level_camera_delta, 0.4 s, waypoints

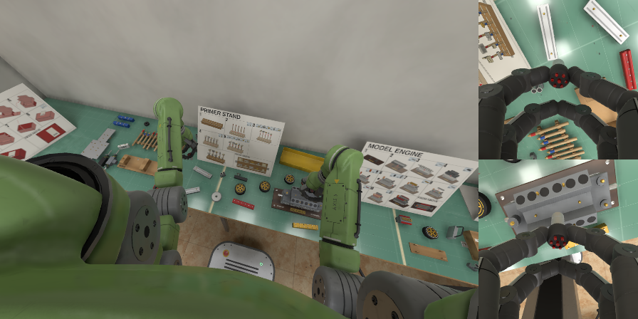R 279 654 240, 0 100 0, 86 1 -50, 13, tips 18 -14 146, 18 15 146, -18 5 142, -18 -5 142. L -235 654 433, -1 100 0, -65 -1 -76, 13, tips 19 15 146, 18 -14 146, -18 -5 142, -18 5 142. Base. Camera 846, 0 85 52, 100 0 0

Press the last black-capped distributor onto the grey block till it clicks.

R500500500500500500487t500521490i500469484m500480488r500520488 L598486480499534499487t500479489i500530484m500519488r500481488 B500500500
